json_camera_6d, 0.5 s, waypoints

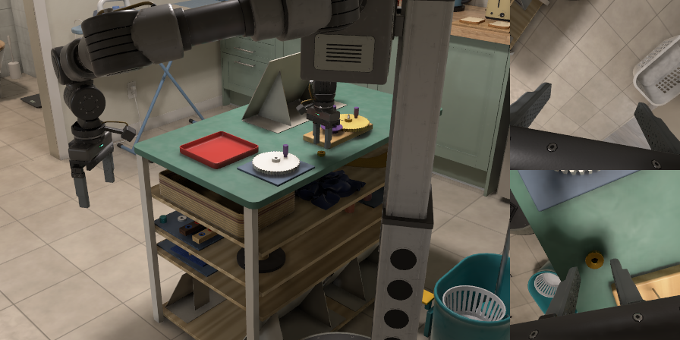R 224 -92 1998, 1 90 44, -63 -34 70, 40. L -348 42 1318, 1 90 44, -23 43 -87, 110. Base. Camera 846, -1 -90 -44
{"right": {"position": [0.224, -0.092, 1.998], "rotation": [-0.778, 0.285, -0.560, -0.628, -0.336, 0.702], "gripper": 0.040}, "left": {"position": [-0.348, 0.042, 1.318], "rotation": [0.973, 0.091, -0.213, -0.232, 0.429, -0.873], "gripper": 0.110}, "base": [0.000, 0.000, 0.000]}

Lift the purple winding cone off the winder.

{"right": {"position": [0.230, -0.184, 1.975], "rotation": [-0.817, 0.264, -0.513, -0.577, -0.356, 0.735], "gripper": 0.040}, "left": {"position": [-0.348, 0.042, 1.318], "rotation": [0.973, 0.091, -0.213, -0.232, 0.429, -0.873], "gripper": 0.110}, "base": [0.000, 0.000, 0.000]}
